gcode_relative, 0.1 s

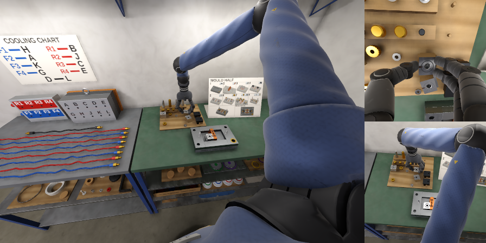R 813 -417 56, -3 -6 -100, -37 -93 7, 30, tips 0 -24 175, 15 28 177, -15 28 177. Base. Head -27 40. Camera 134 -45 609, 68 -34 -65, -45 -89 0

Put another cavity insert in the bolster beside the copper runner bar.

G91 G1 X-0.4 Y0.8 Z3.1 A0.0 B0.0 C0.0 S14.5
